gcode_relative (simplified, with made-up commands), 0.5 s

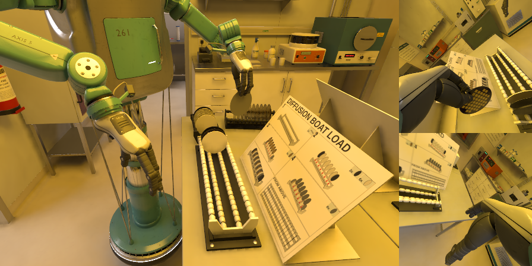R 487 -274 212, 0 0 -100, 100 0 0, 96, tips 15 -12 123, 21 106 124, 4 106 125. L 446 190 269, 10 1 -100, -91 41 -9, 0, tips 15 -42 124, 21 -53 125, 4 -52 125. Base. Camera 818 -456 517, -57 65 -50, 75 66 1

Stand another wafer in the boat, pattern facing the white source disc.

T2 G91 G1 X-26.0 Y-84.7 Z-66.8 A-1.7 B1.0 C-17.1 S0.0
